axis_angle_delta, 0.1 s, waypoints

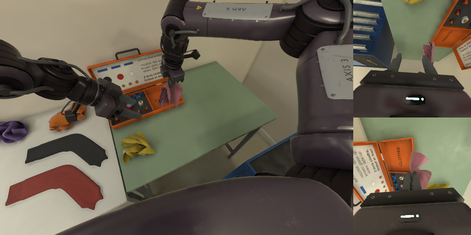R 589 -125 233, 25 4 -97, -95 -18 -25, 4. L 437 36 292, 11 -61 -79, 98 18 0, 56. Base. Head -16 54. Camera 126 -20 640, 56 -16 -82, -27 -96 0

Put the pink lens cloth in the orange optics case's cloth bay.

right position: -3.1 -0.5 1.1; rotation: -0.20 0.98 0.00 4.5; gripper: 0.6
left position: 0.4 -1.3 0.4; rotation: -0.99 -0.13 0.00 2.2; gripper: 5.8
base: 0.0 0.0 0.1
head: -1.0 0.0
